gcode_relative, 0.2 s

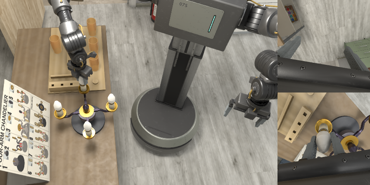R 437 -428 201, 0 0 -100, 20 98 0, 34. L 506 291 444, 0 0 -100, 0 100 0, 110. Base. Camera 1109 33 1369, -52 -13 -85, -34 94 6

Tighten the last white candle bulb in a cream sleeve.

T1 G91 G1 X-0.7 Y0.6 Z-0.1 A-0.1 B0.0 C-12.6 S28.6
